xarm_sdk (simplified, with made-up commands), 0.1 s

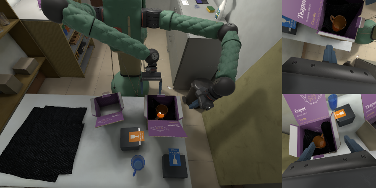R 719 229 972, 68 3 -73, 1 -100 -3, 96. L 810 457 973, 0 -42 -91, -100 -1 0, 0. Base. Camera 1210 181 1657, -57 -1 -82, -4 100 1
right.set_servo_cartesian([719.1, 229.2, 971.9, -177.6, -43.0, -1.1])
right.set_gripper_position(745)
left.set_servo_cartesian([809.8, 457.2, 972.9, 179.8, -25.0, -89.3])
left.set_gripper_position(0)
base.move(0.0, 0.0, 0.0)

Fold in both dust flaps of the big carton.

right.set_servo_cartesian([718.6, 229.4, 959.5, -176.3, -42.9, -2.0])
left.set_servo_cartesian([809.7, 447.7, 956.3, 179.8, -25.0, -89.2])
base.move(-0.1, 0.0, 0.0)
